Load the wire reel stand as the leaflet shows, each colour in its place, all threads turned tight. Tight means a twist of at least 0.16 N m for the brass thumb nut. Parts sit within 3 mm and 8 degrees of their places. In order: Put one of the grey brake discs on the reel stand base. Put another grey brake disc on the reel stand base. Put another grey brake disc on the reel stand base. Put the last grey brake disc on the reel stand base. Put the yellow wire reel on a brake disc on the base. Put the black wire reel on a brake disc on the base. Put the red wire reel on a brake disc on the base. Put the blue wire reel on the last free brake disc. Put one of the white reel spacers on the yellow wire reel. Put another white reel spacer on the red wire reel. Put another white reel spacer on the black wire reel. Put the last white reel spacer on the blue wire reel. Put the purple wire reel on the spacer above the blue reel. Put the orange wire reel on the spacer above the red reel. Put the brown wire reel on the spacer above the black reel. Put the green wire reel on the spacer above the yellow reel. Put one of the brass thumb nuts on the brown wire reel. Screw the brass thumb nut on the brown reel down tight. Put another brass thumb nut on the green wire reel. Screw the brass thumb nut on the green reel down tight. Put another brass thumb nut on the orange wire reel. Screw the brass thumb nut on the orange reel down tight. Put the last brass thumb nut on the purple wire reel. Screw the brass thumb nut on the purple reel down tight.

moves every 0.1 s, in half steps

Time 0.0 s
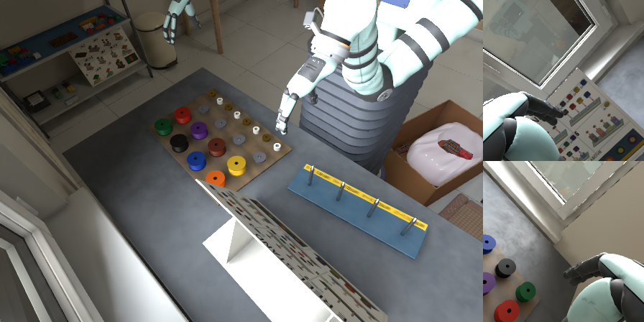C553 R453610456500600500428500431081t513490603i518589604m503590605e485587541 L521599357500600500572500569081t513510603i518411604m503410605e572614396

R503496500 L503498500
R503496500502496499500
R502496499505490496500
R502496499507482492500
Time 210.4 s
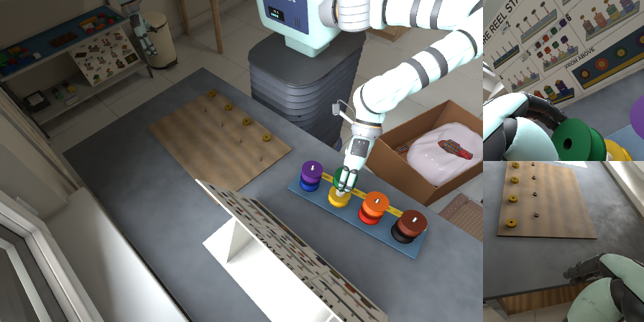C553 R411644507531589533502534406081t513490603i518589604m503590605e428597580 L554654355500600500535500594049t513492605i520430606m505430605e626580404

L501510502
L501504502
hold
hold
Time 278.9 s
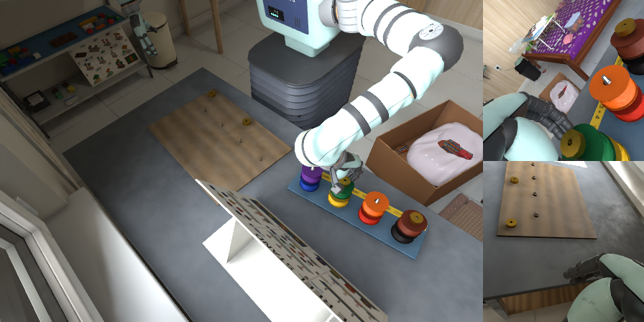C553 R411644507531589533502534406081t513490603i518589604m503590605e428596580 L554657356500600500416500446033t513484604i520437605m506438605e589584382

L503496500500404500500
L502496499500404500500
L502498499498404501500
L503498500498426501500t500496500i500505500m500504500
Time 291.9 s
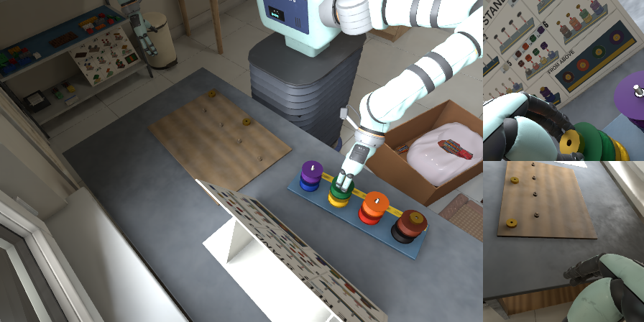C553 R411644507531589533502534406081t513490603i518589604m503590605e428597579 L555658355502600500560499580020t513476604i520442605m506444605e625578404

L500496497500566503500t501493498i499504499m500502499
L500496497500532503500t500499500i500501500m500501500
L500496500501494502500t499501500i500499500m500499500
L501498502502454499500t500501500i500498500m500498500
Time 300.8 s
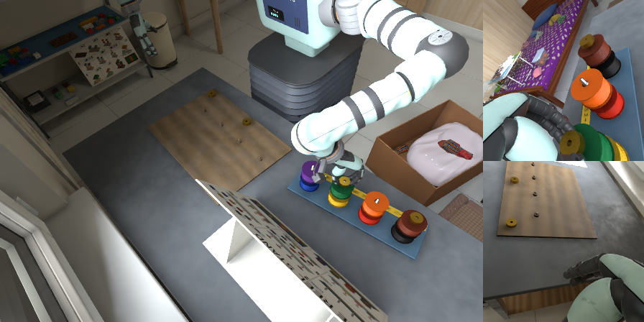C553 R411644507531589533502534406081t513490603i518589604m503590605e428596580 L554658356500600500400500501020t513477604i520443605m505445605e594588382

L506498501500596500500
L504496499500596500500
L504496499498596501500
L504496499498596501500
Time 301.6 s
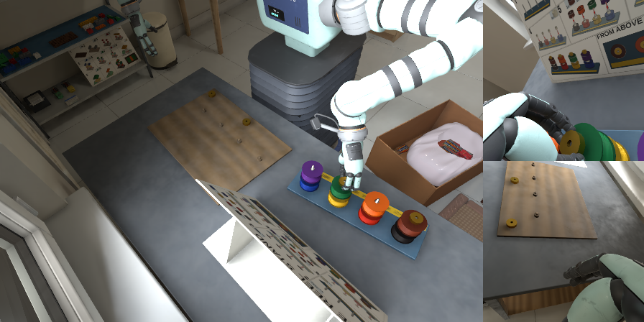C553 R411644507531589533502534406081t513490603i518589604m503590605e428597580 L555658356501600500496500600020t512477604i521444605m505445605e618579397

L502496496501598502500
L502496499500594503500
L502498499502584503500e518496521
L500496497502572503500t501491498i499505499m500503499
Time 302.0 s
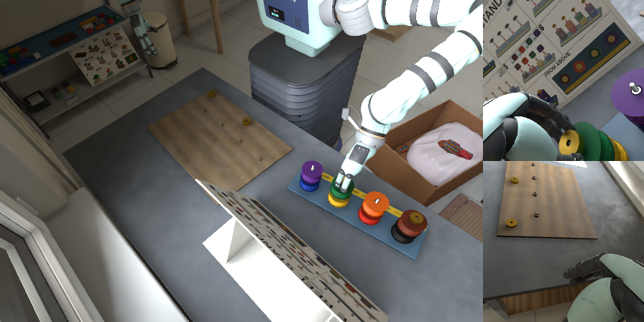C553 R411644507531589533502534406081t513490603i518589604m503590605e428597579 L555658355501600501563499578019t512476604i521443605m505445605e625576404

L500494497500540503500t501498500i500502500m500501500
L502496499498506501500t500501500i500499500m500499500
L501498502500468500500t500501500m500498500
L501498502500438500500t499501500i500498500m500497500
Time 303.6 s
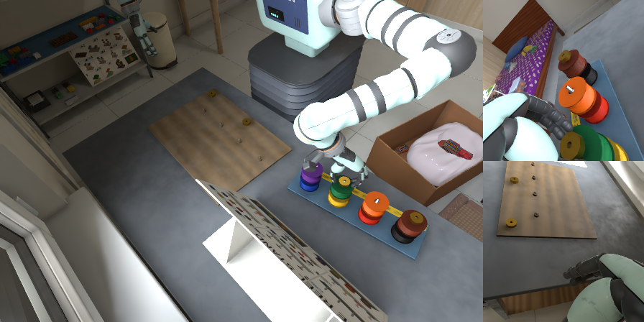C553 R411644507531589533502534406081t513490603i518589604m503590605e428596580 L554658356499600500401499513033t513483604i520438605m506438605e596589383

L500498503500402500500
L500498503500402500500
L500496500500402500500
L500498500500404500500
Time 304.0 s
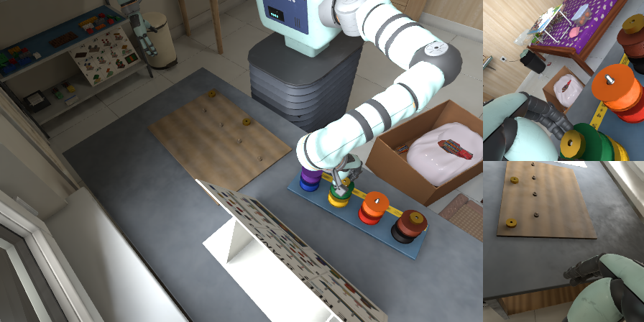C553 R411644507531589533502534406081t513490603i518589604m503590605e428596580 L554658356500600499420500440033t513483604i520438605m506438605e592594381

L502498499501404502500
L503498500501402502500
L503498500500422500500t500495500i500505500m500504501
L503498500500462500500
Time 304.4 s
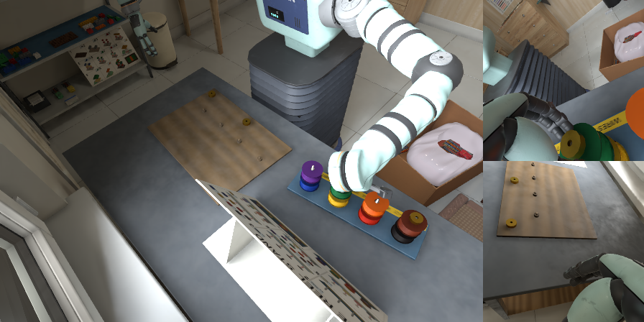C553 R411644507531589533502534406081t513490603i518589604m503590605e428596580 L554658355500600500477500403031t513483604i520439605m506438605e596600382

Lt500495500i500505500m500505500
Lt500496500i500505500m500506500
L500496503498500501500t500499500i500501500m500501500
Lt500495499i500503499m500502499
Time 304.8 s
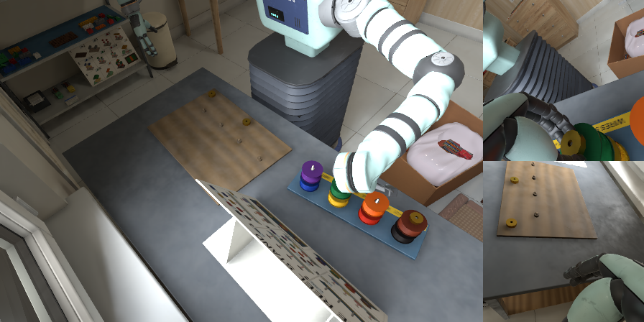C553 R411644507531589533502534406081t513490603i518589604m503590605e428596580 L554658355500600500481500402022t513478605i520443606m506444606e597600382

L501498502500500500500t501490497i499506498m500504498
L501498502500520500500t501488497i499507498m500505498
L501496502500560500500t501487497i499508498m500506498
L502496503500588500500t500490497m500505498
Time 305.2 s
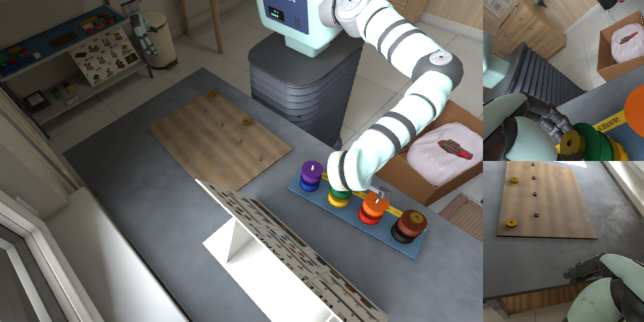C553 R411644507531589533502534406081t513490603i518589604m503590605e428596580 L554658355500600500461500408020t513476604i520443605m506445605e595598382

L502496503499596498500t500492498i499507499m500504499
L502496503499598498500t501491497i499508498
L502496503500598500500t501489497m499505498
L504498502500598500500t501488497
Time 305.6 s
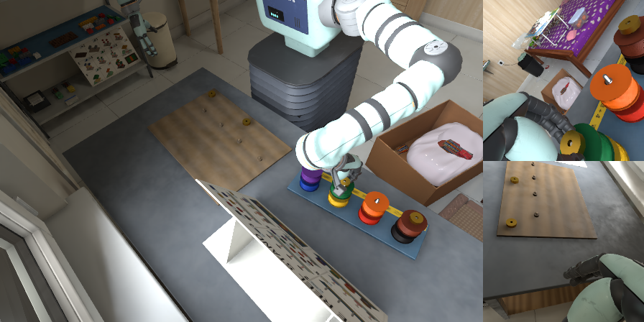C553 R411644507531589533502534406081t513490603i518589604m503590605e428596580 L554658356500600500409500460020t513477604i520443606m505445605e592592381

L503498500500598500500i499508498
L503496500500598500500
L503496500500598500500
L504496499500598500500
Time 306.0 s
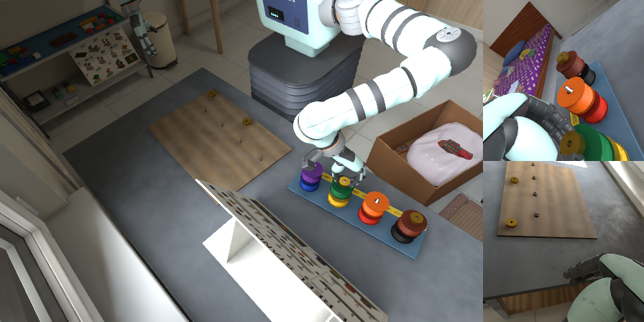C553 R411644507531589533502534406081t513490603i518589604m503590605e428596580 L555658356500600500406500535019t512477604i520444605m505445604e598587384

L504496499500596500500
L503498500500596500500
L503498498500598500500
L503496498501598502500
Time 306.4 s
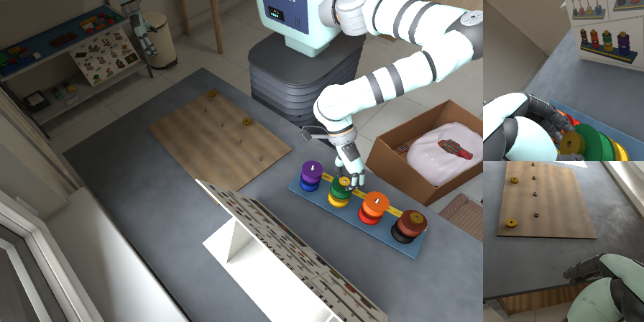C553 R411644507531589533502534406081t513490603i518589604m503590605e428597580 L555658356501600500456500590019t512477604i520444605m505446604e611583391

L503496498500596503500
L503498498500596503500t503487496m501504499
L502498499501598502500
L502496499501594502500
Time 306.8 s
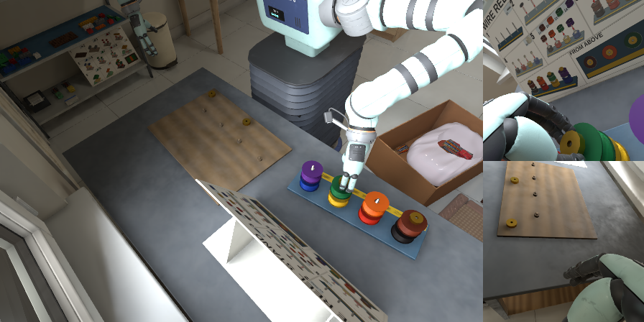C553 R411644507531589533502534406081t513490603i518589604m503590605e428597579 L555658355501600500530500595019t513477604i520444605m505446605e622577401

L502498499501584502500
L500498500501574502500t501489497i499507498m500504499
L499496498500548503500t500496499i500503499m500501499
Lt500501500i500499500m500499500
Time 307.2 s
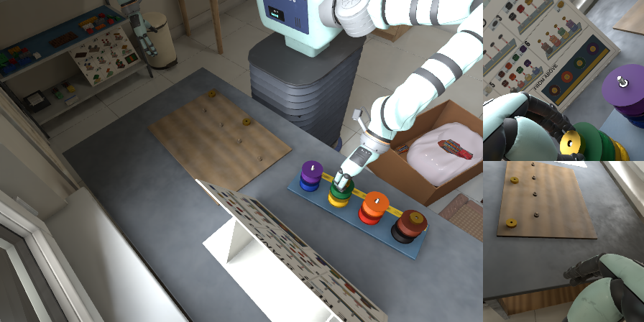C553 R411644507531589533502534406081t513490603i518589604m503590605e428597579 L555658355500600500574500567020t513478604i520444605m506446605e624575405

L501498502500480500500
L502498503502448499500t500501500i500498500m500498500
L501496502500430500500t500502500i500497500m500497500
L501496502498416501500t500504500i500495500m500495500
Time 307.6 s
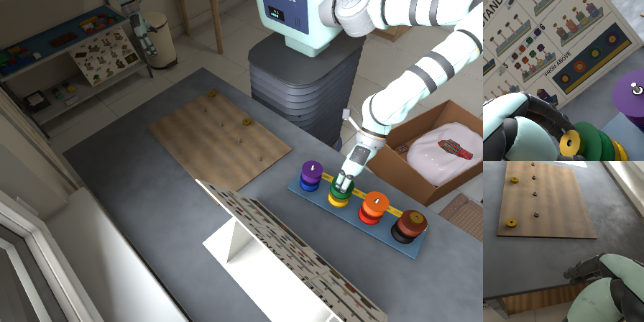C553 R411644507531589533502534406081t513490603i518589604m503590605e428597579 L555658355500600501550499587025t512480604i520441605m506443605e623575404

L501496502498404501500t500505500m500495500
L498496501497400500500
L498496501499400498500t500502500
L500496503499400498500
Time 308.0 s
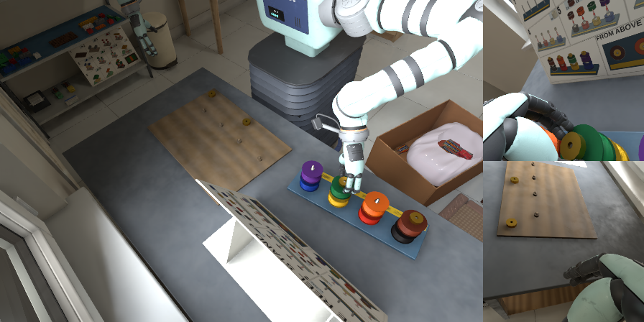C553 R411644507531589533502534406081t513490603i518589604m503590605e428597579 L555658355499600501478499598033t512484604i520437606m506438605e616581395

L501496504499400498500e435534449
L501498504499400498500
L500498503500400497500
L500498503502400499500
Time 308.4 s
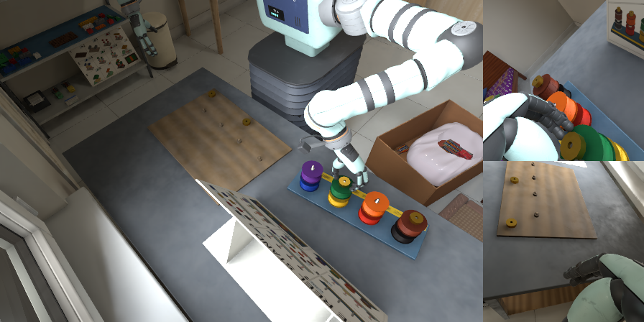C553 R411644507531589533502534406081t513490603i518589604m503590605e428596580 L555658356499600500417499556034t512484604i520437606m506438605e603588386

L498496501500400500500
L500498503499400498500
L500498503500402497500
L498498501500402500500
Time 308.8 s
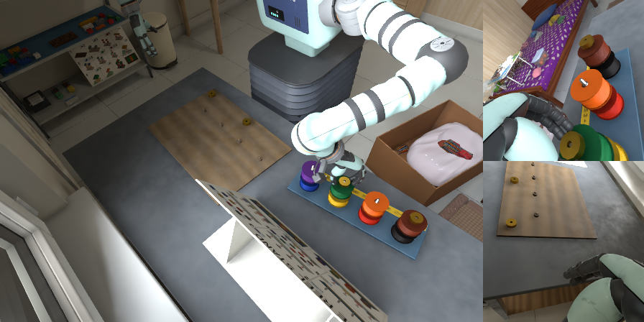C553 R411644507531589533502534406081t513490603i518589604m503590605e428596580 L554658356500600500402500482034t512484604i520437606m506438605e594592382

L500498500500402500500
L501496502500402500500
L500496500500404500500
L502498499500404500500
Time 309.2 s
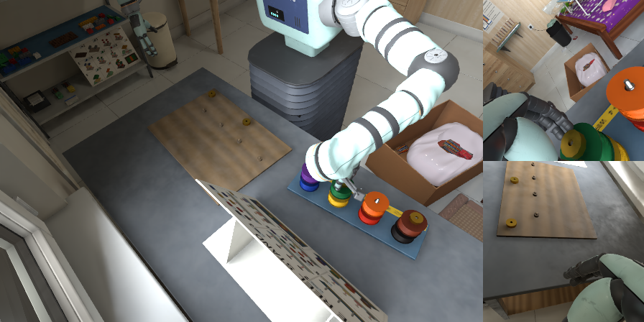C553 R411644507531589533502534406081t513490603i518589604m503590605e428596580 L554658355500600500441500419034t512484604i520437606m506438605e593598381

L503498500498410501500t500497501i500503500m500502501
L504498502500444503500t500495501i500506500m500504501
L503498500501480502500t500495500m500505500
Lt500493500i500506500m500506500
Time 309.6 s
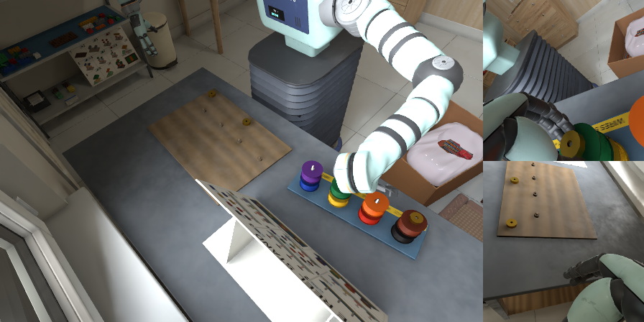C553 R411644507531589533502534406081t513490603i518589604m503590605e428596580 L554658355500600500482500402026t513480605i520441606m506441606e597602382

Lt500496499i500502499m500501499
Lt501493498i499504499m500502499
Lt501489497i499506498m499504498
L502496503500508500500t501485496i498509498m499507498
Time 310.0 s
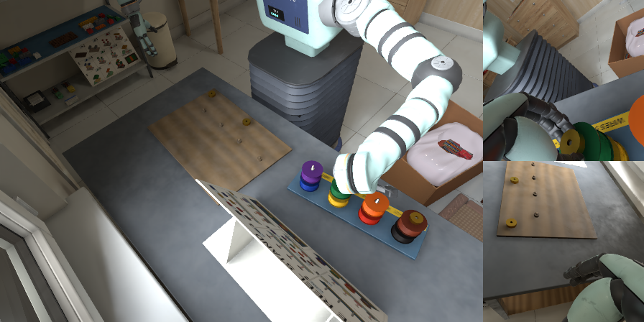C553 R411644507531589533502534406081t513490603i518589604m503590605e428596580 L554658355500600500481500402021t513476604i520442605m505444605e597603382

L501496504498540501500t502479492i498513496m499510496
L501496504497574500500t502478491
L502496503499590498500t502476491i499515496m500510496
L502496503500592500500
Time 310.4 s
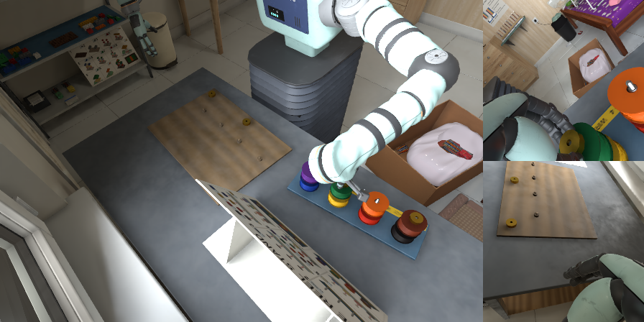C553 R411644507531589533502534406081t513490603i518589604m503590605e428596580 L554658355500600500431500427018t512475604i521443605m505445604e593598381

L502496503500592500500
L504496502500592500500
L504496502500592500500
L504496502500586500500
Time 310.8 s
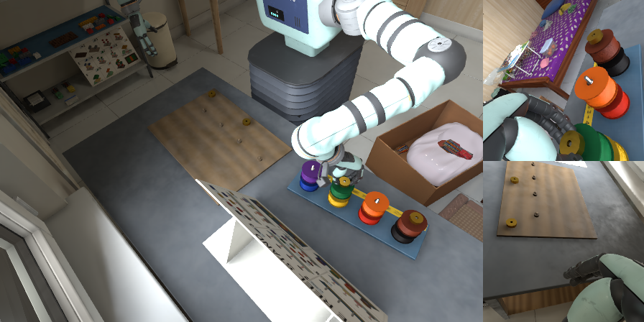C553 R411644507531589533502534406081t513490603i518589604m503590605e428596580 L554658356500600500401500490018t510475604i521444605m505445604e594592382

L503496500500566500500
L503496500500544500500t506476491i497513496
L503496500500534500500
L502496499498534501500
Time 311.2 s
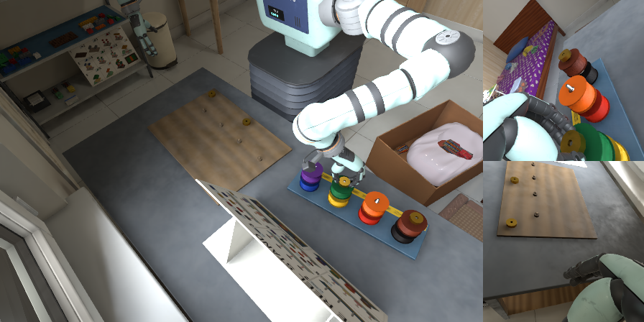C553 R411644507531589533502534406081t513490603i518589604m503590605e428596580 L554658356500600500403500525019t514476604i520443606m505446604e597589383

L502496499498534501500
L503496498500534500500t501475490m500508497
L502496496500534500500
L500496497500532500500
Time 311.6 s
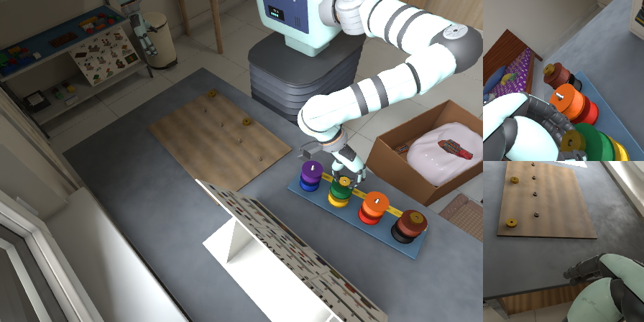C553 R411644507531589533502534406081t513490603i518589604m503590605e428596580 L555658356500600500413500550018t516476604i520443606m504447604e601588385

L502496496500534500500t498475490i498514495m501507497
L502496496498534501500
L501496494500534503500
L499496496501534502500t496476490
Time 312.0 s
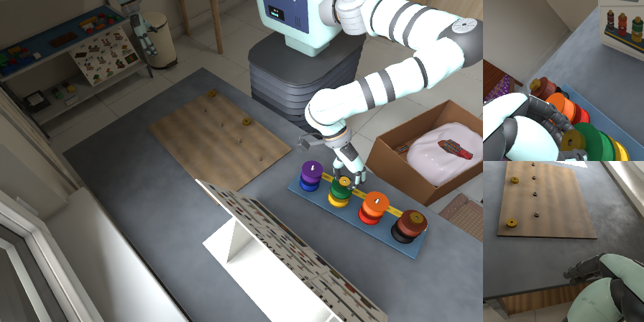C553 R411644507531589533502534406081t513490603i518589604m503590605e428597579 L555658356500600500429500571018t517476604i520443605m504447604e605586387

L499496496498534501500
L499496496498536501500t494476490
L499496496500536500500
L499496496500536500500
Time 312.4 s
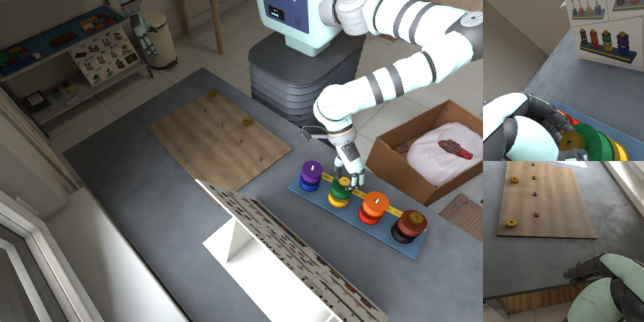C553 R411644507531589533502534406081t513490603i518589604m503590605e428597579 L555658356501600500451500587018t518476604i520444605m504446605e609584389

L502496499500534503500t492476490
L502496499500534503500
L502496499500536500500
L502496499500536500500t489476490i499512497
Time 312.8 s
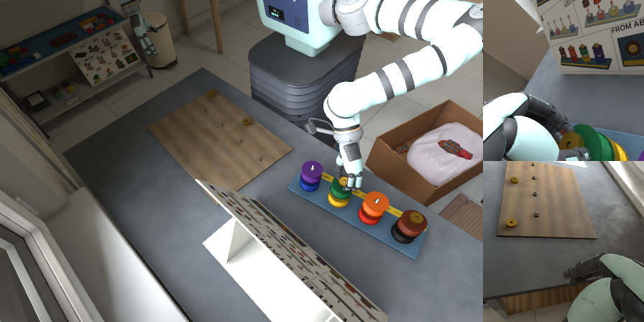C553 R411644507531589533502534406081t513490603i518589604m503590605e428597580 L554658355501600500475500597018t520475604i519444605m504446604e614582393

L502496499500536503500
L503496500500536503500t486476490
L508498501500534500500i499508497m501511496
L510496500500534500500t494483494i499505498m500508497
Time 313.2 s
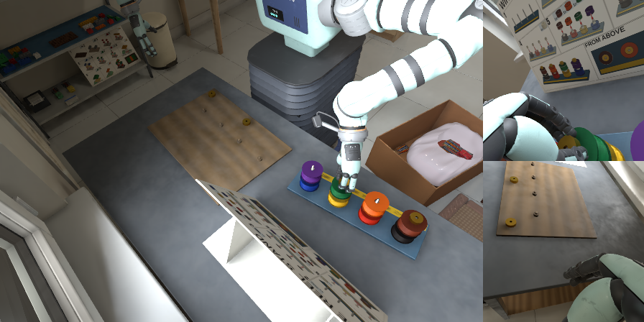C553 R410645507531589533502534406081t513490603i518589604m503590605e428596580 L553658355500600500502500600014t519473604i520448604m505444605e618579397

L512496499500530500500t496495499i500501500m500503499
L513498500501526502500t499502500i500499500m499500500
L512498499501526502500t497503500i500499500m500499500
L509498498500524500500t497502500i500499500m500498500
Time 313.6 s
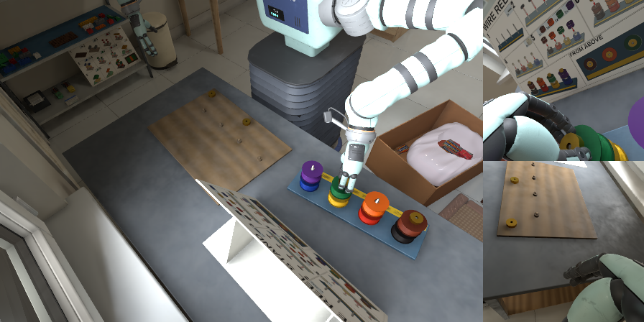C553 R411644507531589533502534406081t513490603i518589604m503590605e428596580 L554658355500600499523501597020t521477604i520445605m505444605e621577400

L507498500500514500500t498502500i500499500m500497500
L504498499t497506500i499496500m500494500
Lt494510500i499491500m500492500
Lt492511500i499490500m500495500
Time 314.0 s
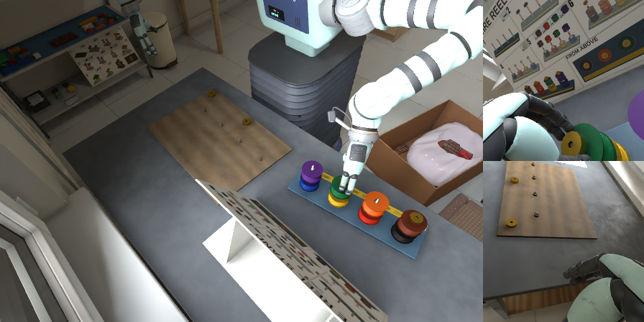C553 R411644507531589533502534406081t513490603i518589604m503590605e428597579 L555658355500600500527500596034t517484604i520438605m505437605e622576401

Lt495505500i500494500
L501494502t498501500i500499500m501499500
L501476502
L495456504
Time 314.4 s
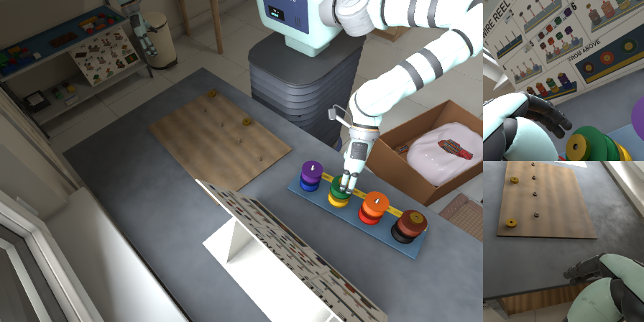C553 R411644507531589533502534406081t513490603i518589604m503590605e428597579 L555655355500600500527500596039t513487604i520435605m506435605e622576402

L472456516500498500500
L444468529
L426490538
L419510545500498500500
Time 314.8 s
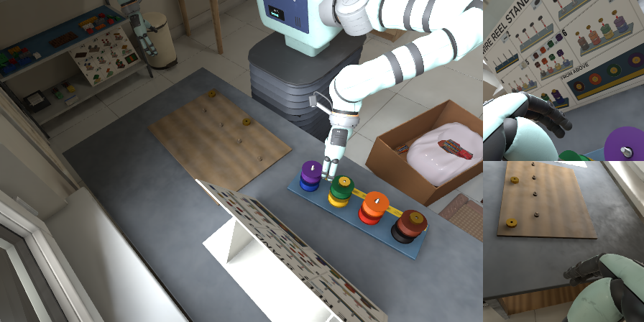C553 R411644507531589533502534406081t513490603i518589604m503590605e428597579 L542651362500600500526500597039t513487604i520435605m506435605e618578398

L418518551
L420518557
L422518563501498502500e417538449
L426516565
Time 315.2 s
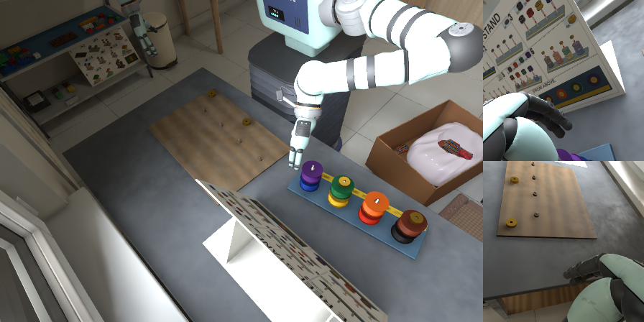C553 R411644507531589533502534406081t513490603i518589604m503590605e428597580 L524655375500600500524500597039t513487604i520435605m506435605e603587386

L428516568
L432516573e393514470
L437516576500498500500e374486481
L442514580e374484491
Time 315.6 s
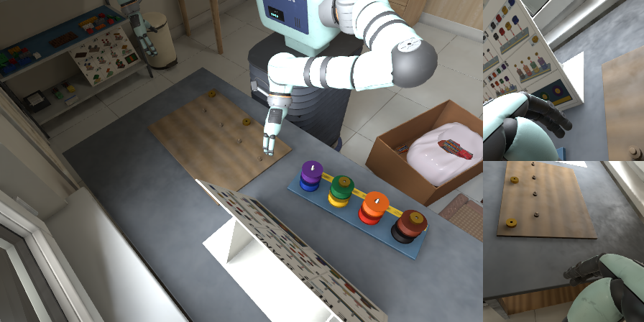C553 R411644507531589533502534406081t513490603i518589604m503590605e428596580 L509660391500600500523500597039t513487604i520435605m506435605e578590379

L446514582e380494502
L452514586e380498512
L458516588502498499500e381500524
L462516590e380492537
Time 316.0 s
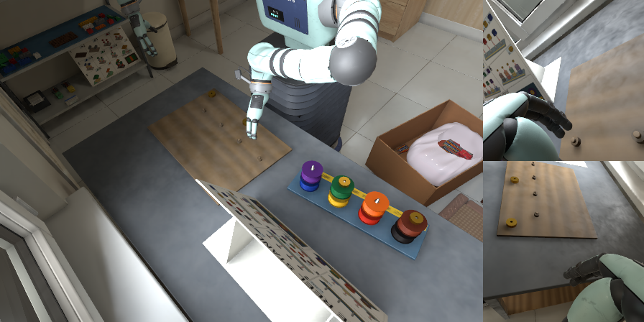C553 R411644507531589533502534406081t513490603i518589604m503590605e428597580 L498663411500600500522500598039t513487604i520435605m506435605e551589382

L470514594e383482550
L478518594501498502500e390486559
L484518579e410490560
L491522562e432496553
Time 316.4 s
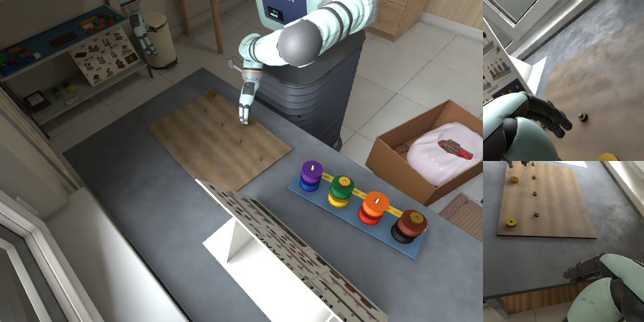C553 R411644507531589533502534406081t513490603i518589604m503590605e428596580 L493668430500600499521501598039t513487604i520435605m506435605e526585396

L497522537e456504538
L500518517e477508519
L502510506
hold
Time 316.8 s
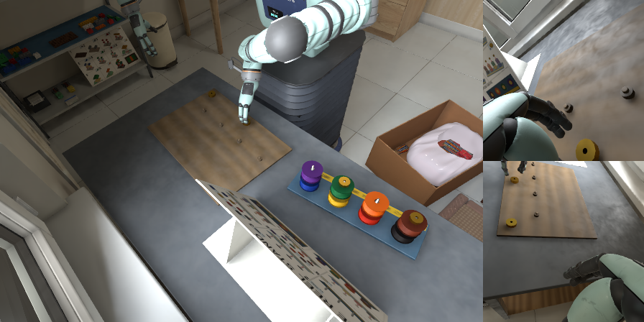C553 R411644507531589533502534406081t513490603i518589604m503590605e428596580 L493672433500600500521500598039t513487604i520435605m506435605e520586401

hold
hold
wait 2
L503498498500498500500
hold
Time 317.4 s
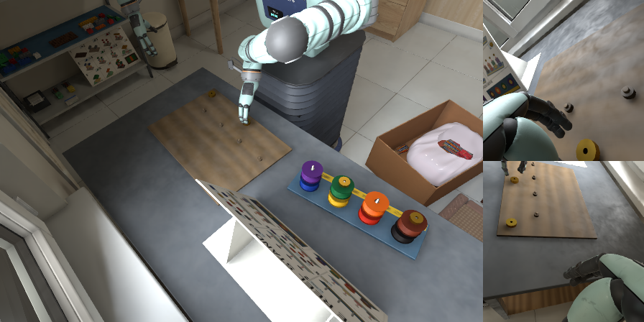C553 R411644507531589533502534406081t513490603i518589604m503590605e428596580 L493672433500600500520500598039t513487604i520435605m506435605e520586401

hold
hold
L501512502e492502509
L501526502e484506515
L503526500e487508512
